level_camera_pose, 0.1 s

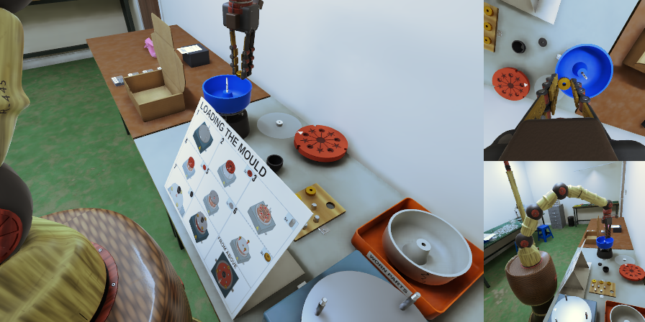R -1 357 793, 0 100 -1, -82 1 57, 28. Base. Camera 613, 1 69 73, 100 -1 0
R500589448500600499418501557028 B500500500

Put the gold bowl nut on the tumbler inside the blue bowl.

R491589455500600500414500551000
